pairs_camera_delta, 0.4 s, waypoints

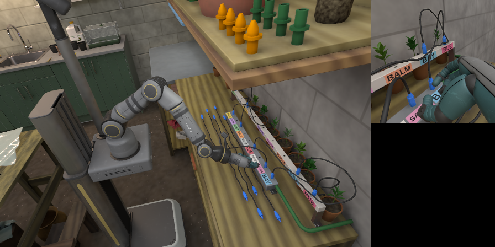R 286 159 939, 81 15 57, 49 37 -79, 10, tips 15 23 90, 14 56 91, 5 36 61. Base. Camera 814, -13 -79 -60

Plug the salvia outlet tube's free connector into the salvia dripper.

position x=-86 y=-128 z=-45 rotation rx=-6.2 ry=-13.2 rz=-5.0 grip=+1 thumb thumb_x=+0 thumb_y=+0 thumb_z=+0 index index_x=+1 index_y=-1 index_z=+0 middle middle_x=+0 middle_y=+0 middle_z=+0 | base forward=+0 left=+0 turn_left=+0.0
